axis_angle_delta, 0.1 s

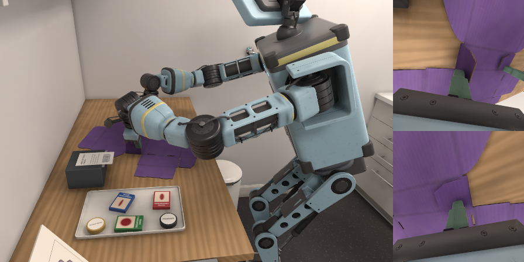R 624 -89 819, 0 15 -99, 1 -99 -15, 0. L 618 124 853, 0 -37 -93, 0 -93 37, 0. Base. Camera 333 1067 1409, 6 -89 -45, -100 -9 4

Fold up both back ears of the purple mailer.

right position: -0.1 0.2 -0.9; rotation: 0.60 0.78 0.18 0.4
left position: 0.1 -2.5 -1.4; rotation: 1.00 0.00 0.00 10.0; gripper: 0.0
base: 0.0 0.0 0.0
